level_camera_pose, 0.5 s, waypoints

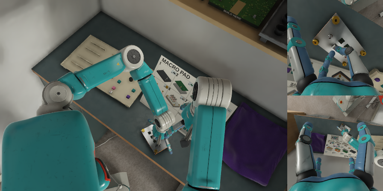R 163 686 269, 0 100 0, -26 0 97, 126, tips 0 -73 123, 72 0 123, 0 72 123, -72 0 123. L 125 1195 428, 0 100 0, -85 -1 -53, 4, tips 0 9 123, 96 0 109, 0 -9 124, -96 0 109. Base. Camera 1245, 3 88 48, 100 -4 0
R541672317500600500474500597126t500500500i500500500m500500500r500500500 L531799357500600500415499447004t500500500i500500500m500500500r500500500 B500500500

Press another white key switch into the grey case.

R541671317 L531804357499600500415499448000t500492498i495500504m500511496r504500503
